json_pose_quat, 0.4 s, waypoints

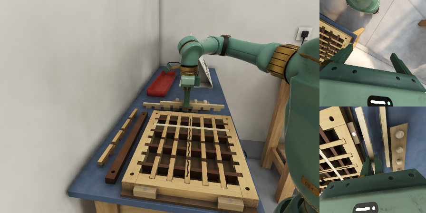R 414 -361 46, 0 1 -100, -34 -94 -1, 11. L 356 206 221, 0 0 -100, 0 100 0, 110. Base. Camera 644 323 361, -16 -89 -42, -98 17 0
{"right": {"position": [0.414, -0.361, 0.046], "rotation": [0.003, -0.985, 0.173, 0.000], "gripper": 0.011}, "left": {"position": [0.356, 0.206, 0.221], "rotation": [0.001, 0.001, -1.000, 0.001], "gripper": 0.110}, "base": [0.000, 0.000, 0.000]}

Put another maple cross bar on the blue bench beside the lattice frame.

{"right": {"position": [0.411, -0.369, 0.015], "rotation": [0.002, -0.985, 0.173, -0.001], "gripper": 0.000}}
